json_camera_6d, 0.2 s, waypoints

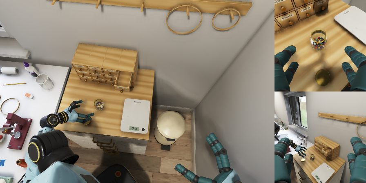R 171 180 536, -63 -67 40, 78 -59 24, 112, tips 19 -66 131, 19 66 131, -19 66 131, -19 -66 131. L -302 108 1069, 53 -16 83, 70 65 -31, 92, tips 19 54 131, 19 -54 131, -19 -54 131, -19 54 131. Camera 1136, 0 -43 -90
{"right": {"position": [0.171, 0.180, 0.536], "rotation": [-0.075, -0.458, -0.886, 0.776, -0.585, 0.237], "gripper": 0.112, "thumb": [0.019, -0.066, 0.131], "index": [0.019, 0.066, 0.131], "middle": [-0.019, 0.066, 0.131], "ring": [-0.019, -0.066, 0.131]}, "left": {"position": [-0.302, 0.108, 1.069], "rotation": [0.487, -0.745, -0.456, 0.695, 0.646, -0.314], "gripper": 0.092, "thumb": [0.019, 0.054, 0.131], "index": [0.019, -0.054, 0.131], "middle": [-0.019, -0.054, 0.131], "ring": [-0.019, 0.054, 0.131]}}

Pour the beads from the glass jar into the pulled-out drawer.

{"right": {"position": [0.171, 0.179, 0.536], "rotation": [-0.076, -0.458, -0.886, 0.776, -0.585, 0.236], "gripper": 0.112, "thumb": [0.019, -0.066, 0.131], "index": [0.019, 0.066, 0.131], "middle": [-0.019, 0.066, 0.131], "ring": [-0.019, -0.066, 0.131]}, "left": {"position": [-0.283, 0.098, 1.107], "rotation": [0.488, -0.745, -0.455, 0.695, 0.647, -0.314], "gripper": 0.090, "thumb": [0.019, 0.052, 0.131], "index": [0.019, -0.053, 0.131], "middle": [-0.019, -0.053, 0.131], "ring": [-0.019, 0.053, 0.131]}}
